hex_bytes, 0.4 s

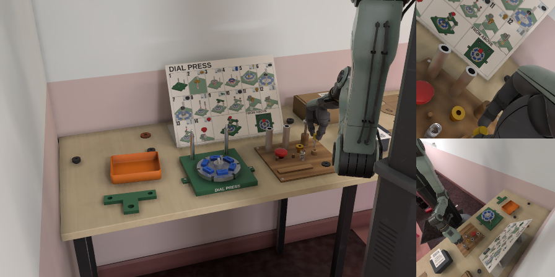R 354 717 1373, 0 100 0, -37 0 93, 2, tips 19 40 148, 22 69 150, 8 53 81, -13 49 72. Base. Camera 1588, -1 47 88, 100 1 0

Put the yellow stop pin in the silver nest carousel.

AF077E6A88027F8A8FFFF8008008008008008008018017D880080A7E1800800800
